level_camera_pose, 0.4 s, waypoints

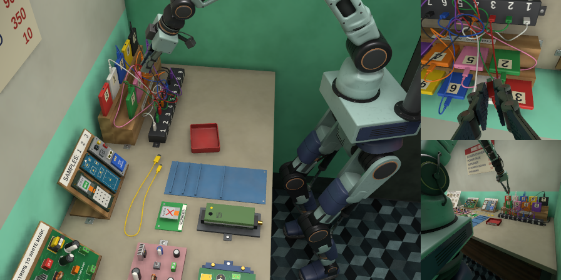R -207 772 1113, -47 86 20, 11 28 -95, 11. Base. Camera 1044, 0 71 71, 100 0 0
R448693528453586520511528405011 B500500500

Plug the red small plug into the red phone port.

R427691519429570511493508401000
